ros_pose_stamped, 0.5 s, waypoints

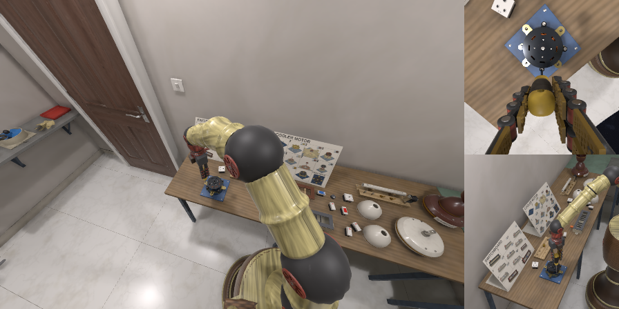R 519 392 234, 0 0 -100, -79 -61 0, 31. Base. Camera 53 202 958, 64 4 -77, 7 -100 0
pose: {position: {x: 0.5195, y: 0.3922, z: 0.2344}, orientation: {x: 0.897, y: -0.443, z: 0.002, w: 0.001}}
gripper: {position: 0.0307}
base: {forward: 0.0000, left: 0.0000, turn_left: 0.000}

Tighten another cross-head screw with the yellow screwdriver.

pose: {position: {x: 0.5179, y: 0.3925, z: 0.2324}, orientation: {x: 0.501, y: -0.866, z: 0.004, w: 0.002}}
gripper: {position: 0.0215}
base: {forward: 0.0001, left: -0.0001, turn_left: 0.000}
